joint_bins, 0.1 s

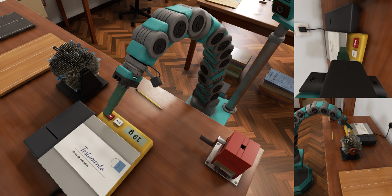R joints 25 5 -4 11 19 24 77, 671 -129 976, 73 -6 -68, -68 6 -73, 0. Torso joints 208. Camera 833 139 1407, -50 -38 -78, -63 77 2

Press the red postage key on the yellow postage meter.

128 127 129 129 127 128 125 0 128
